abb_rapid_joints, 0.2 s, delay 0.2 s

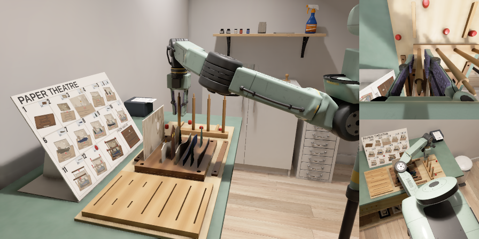R joints -21 109 87 82 72 95 28, 753 -211 926, 0 0 -100, -100 0 0, 24. Torso joints 590. Base. Camera 466 799 1229, 26 -92 -31, -96 -27 0
MoveAbsJ [-21.0,108.9,87.0,81.8,71.7,95.4,28.0], vmax, fine, tool0;
g_MoveTo 24.0;
Set_torso [589.7];
Set_base [0.0,0.0,0.0];

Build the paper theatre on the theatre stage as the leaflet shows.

MoveAbsJ [-21.0,108.9,87.0,81.7,71.7,95.5,28.1], vmax, fine, tool0;
g_MoveTo 7.0;
